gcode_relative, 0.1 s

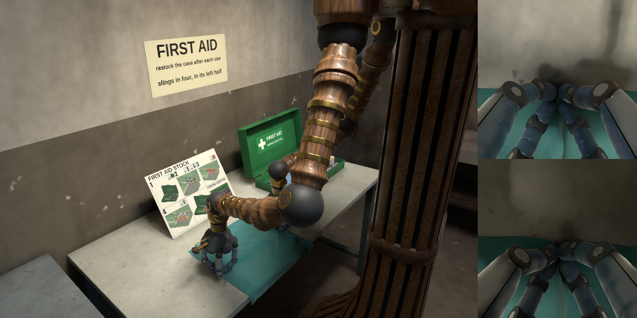R 368 54 819, -2 -6 -100, -55 84 -4, 6, tips 0 -10 180, 15 0 179, 2 15 179, -14 0 179. L 423 418 819, 1 7 -100, 80 60 5, 10, tips 0 16 179, 15 0 179, 1 -14 178, -15 1 178. Base. Camera -231 1122 1678, 56 -73 -40, -81 -59 -5

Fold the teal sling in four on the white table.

T1 G91 G1 X0.0 Y0.8 Z0.0 A0.0 B0.0 C0.0 S0.0
T1 M100 (index) -1.5 0.1 -0.1
T1 M100 (middle) -0.3 -1.9 -0.1
T1 M100 (ring) 1.5 -0.4 0.0
T2 G91 G1 X-0.5 Y-0.6 Z-0.3 A0.0 B0.0 C0.0 S3.1
T2 M100 (thumb) 0.0 -1.1 -0.1
T2 M100 (index) -2.1 0.0 0.1
T2 M100 (middle) -0.1 1.8 -0.3
T2 M100 (ring) 1.3 0.3 -0.3
